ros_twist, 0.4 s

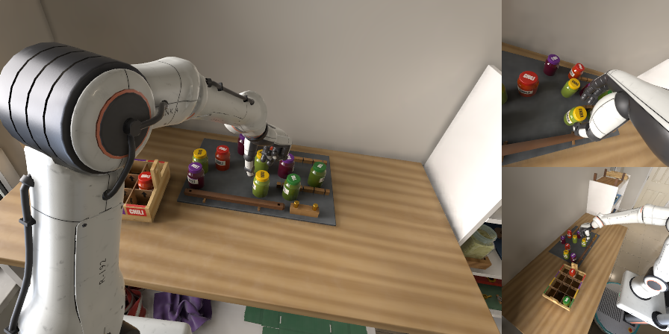R 642 -218 137, 0 2 -100, 84 -54 -1, 61, tips 22 25 177, 33 107 178, 9 107 178, -14 57 94, -31 56 85. Base. Camera -43 -206 743, 74 2 -67, 9 -99 7

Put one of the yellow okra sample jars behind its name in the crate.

twist: {linear: {x: 0.009, y: -0.030, z: -0.031}, angular: {x: 0.00, y: 0.00, z: 0.00}}
gripper: {position: 0.061}
thumb: {thumb_x: 0.000, thumb_y: 0.000, thumb_z: 0.000}
index: {index_x: 0.000, index_y: 0.000, index_z: 0.000}
middle: {middle_x: 0.000, middle_y: 0.000, middle_z: 0.000}
ring: {ring_x: 0.000, ring_y: 0.000, ring_z: 0.000}
little: {little_x: 0.000, little_y: 0.000, little_z: 0.000}
cmd_vel: {linear: {x: 0.000, y: 0.000}, angular: {z: 0.000}}
